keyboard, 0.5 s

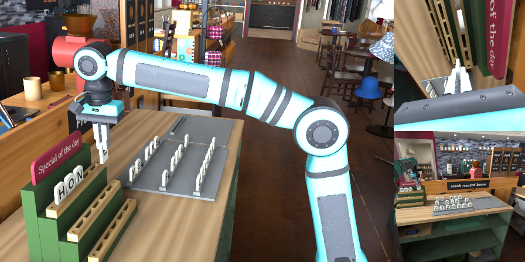R -230 405 916, 2 100 6, -98 1 19, 7. Base. Camera 624, 2 36 93, 100 -5 0

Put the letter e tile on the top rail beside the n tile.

> a22 f13 s28 x7
